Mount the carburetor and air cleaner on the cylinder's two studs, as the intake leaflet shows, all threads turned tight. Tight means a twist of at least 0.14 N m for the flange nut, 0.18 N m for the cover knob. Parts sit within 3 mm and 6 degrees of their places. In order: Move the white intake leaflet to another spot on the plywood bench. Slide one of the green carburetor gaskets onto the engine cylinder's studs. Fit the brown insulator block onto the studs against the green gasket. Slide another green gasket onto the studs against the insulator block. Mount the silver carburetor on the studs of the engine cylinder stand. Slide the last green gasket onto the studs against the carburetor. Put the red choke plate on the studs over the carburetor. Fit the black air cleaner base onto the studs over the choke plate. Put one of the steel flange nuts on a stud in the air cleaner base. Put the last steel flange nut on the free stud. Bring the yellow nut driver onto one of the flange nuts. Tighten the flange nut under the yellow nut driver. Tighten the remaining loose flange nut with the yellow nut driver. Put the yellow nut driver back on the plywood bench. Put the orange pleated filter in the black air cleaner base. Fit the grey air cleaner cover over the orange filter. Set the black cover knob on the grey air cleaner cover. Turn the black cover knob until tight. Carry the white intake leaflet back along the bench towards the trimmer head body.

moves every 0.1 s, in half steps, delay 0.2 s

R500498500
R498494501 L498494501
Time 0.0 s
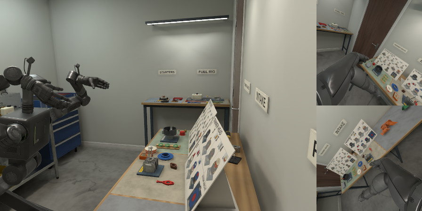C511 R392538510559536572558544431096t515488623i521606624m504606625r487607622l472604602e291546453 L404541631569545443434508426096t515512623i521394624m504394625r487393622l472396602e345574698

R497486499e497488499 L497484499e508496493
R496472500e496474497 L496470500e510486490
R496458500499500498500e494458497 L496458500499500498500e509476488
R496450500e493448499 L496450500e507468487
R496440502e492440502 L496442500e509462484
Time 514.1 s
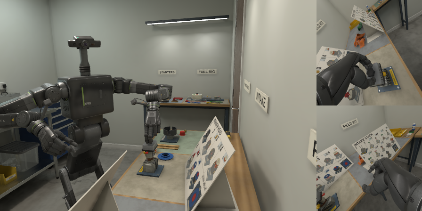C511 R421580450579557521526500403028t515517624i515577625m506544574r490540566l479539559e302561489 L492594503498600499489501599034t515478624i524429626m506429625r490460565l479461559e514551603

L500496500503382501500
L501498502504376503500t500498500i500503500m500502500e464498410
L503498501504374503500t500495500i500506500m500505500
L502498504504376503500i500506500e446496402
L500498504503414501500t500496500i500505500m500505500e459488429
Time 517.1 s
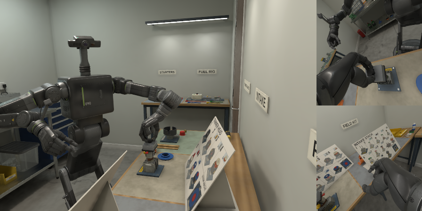C511 R421580450579557521526500403028t515517624i515577625m506544574r490540566l479539559e302562489 L493594503497600498599503511021t516472624i524437625m507435625r490457556l478458551e502549577

Lt499492498i500503499m500503499
L498496501500498500500t501500500i500501500m500500501
L498496501500496500500t500501500i500499500m500499500
Lt500501500i500498500m500498500
L499498503500496500500t500501500i500497500m500497499
L499498503500496500500t500502500i500497500m500497500
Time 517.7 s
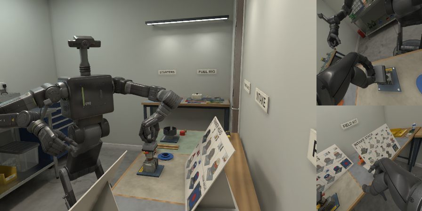C511 R421580450579557521526500403028t515517624i515577625m506544574r490540566l479539559e302562489 L492593503497600498599503512025t516475624i524436625m507434625r490457556l478458551e502549577

L499500503500472500500t500504500i499493500m500496500r500502504l500502502
L501500502503430501500t499504500i500495500l501502503
L503500505503394501500m500497500r500502507l501502506e556514606
L501496506502382504500t499500500i500499500
L499496507502386504500
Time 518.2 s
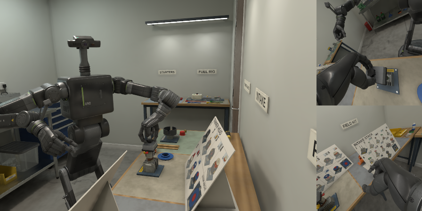C511 R421580450579557521526501403028t515517624i515577625m506544574r490540566l479539559e302562489 L493594502498600499588502548035t515479624i524429625m507429625r490459560l479460554e508552588

L497496504500396504500r500500502l500500502
L498498501501404502500t500499500r500500502l500500502e519468547
L498498501501408502500r500500502e511478528
L499498503502408504500e503504514
L499498503502406504500
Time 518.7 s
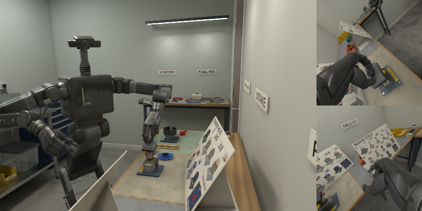C511 R421580450579557521526500403028t515517624i515577625m506544574r490540566l479539559e302561489 L492594503498600499523502597035t515478624i524428625m507428625r490459565l479461559e515547603

L502496504501398502500
L501496502501390502500
L500498500501382502500
L500498500504376503500
L501498502504374503500t500495500i500504500m500504500e455504401
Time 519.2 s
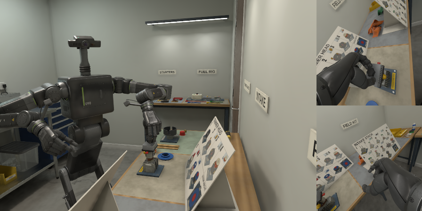C511 R421580450579557521526500403028t515517624i515577625m506544574r490540566l479539559e302561489 L492594503497600498443500582034t515478624i524428625m507428625r490459565l479461559e512550597

L501498502504374503500e446500397
L502500504504402500500t500495500i500505500m500504500e456484419
L500498504504446500500t500496500i500505500m500504500
Lt501499500i500501500m500501500e491484484
L501498506501500502500t501494498i500501499m500502499r500500499l500500499
